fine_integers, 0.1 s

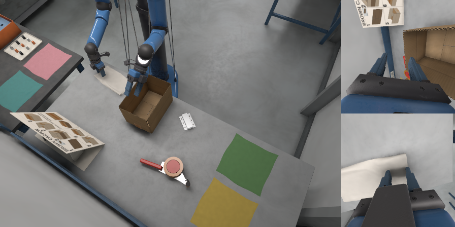R 372 -119 20, 8 -2 -100, -20 -98 0, 41. L 505 317 294, 76 0 -65, -62 26 -74, 58. Base. Camera 864 823 1239, -34 -26 -90, -52 85 -5
37182,-11875,2043,31142,-3177,1295,4091,50470,31749,29382,-14416,18783,-6697,5848,0,0,0

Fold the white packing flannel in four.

36883,-11601,1817,31141,-3181,1292,4091,50491,31747,29360,-14422,18783,-6693,5848,13,-16,-3
